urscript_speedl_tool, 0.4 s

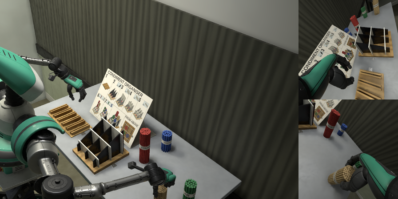R 85 1037 865, 0 100 0, 48 -1 88, 51, tips 15 10 125, 24 73 126, 7 79 125, -10 40 66, -22 39 60. L -363 991 1434, 0 100 -1, -99 0 14, 26, tips 15 -27 124, 24 -67 125, 6 -67 125, -10 -40 66, -22 -39 60. Base. Camera 1194, 2 56 82, 100 -4 0

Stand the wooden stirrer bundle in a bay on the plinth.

speedl(in_tool([0.002, 0.001, -0.034, 0.00, 0.00, 0.00]), a=5) # right
rq_move(171) # right
set_thumb([0.002, 0.039, -0.004]) # right
set_index([-0.002, -0.018, -0.005]) # right
set_middle([-0.001, -0.022, -0.005]) # right
set_ring([0.000, -0.001, -0.010]) # right
set_little([0.002, 0.001, -0.010]) # right
speedl(in_tool([0.000, 0.000, 0.000, 0.00, 0.00, 0.00]), a=5) # left
rq_move(187) # left
set_thumb([0.000, 0.000, 0.000]) # left
set_index([0.000, 0.000, 0.000]) # left
set_middle([0.000, 0.000, 0.000]) # left
set_ring([0.000, 0.000, 0.000]) # left
set_little([0.000, 0.000, 0.000]) # left
set_base([0.000, 0.000, 0.000])
